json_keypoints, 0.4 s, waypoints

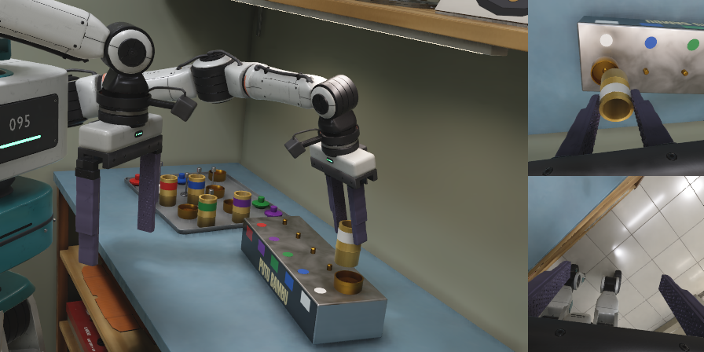R 424 -121 260, 0 0 -100, 0 -100 0, 128. L 652 277 193, 17 24 -96, -81 59 1, 44. Base. Camera 911 -870 637, -34 89 -29, 92 38 9
{"right": {"points": [423.7, -121.0, 380.4, 423.8, -47.0, 260.4, 423.8, -195.0, 260.5]}, "left": {"points": [632.0, 247.9, 307.4, 626.5, 295.5, 192.8, 677.9, 257.8, 192.4]}, "base": [0.0, 0.0, 0.000]}

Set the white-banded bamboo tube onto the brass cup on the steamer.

{"right": {"points": [423.7, -120.9, 380.4, 423.7, -46.9, 260.4, 423.8, -194.9, 260.3]}, "left": {"points": [641.0, 237.1, 298.3, 640.8, 281.8, 183.7, 684.2, 249.2, 183.8]}}
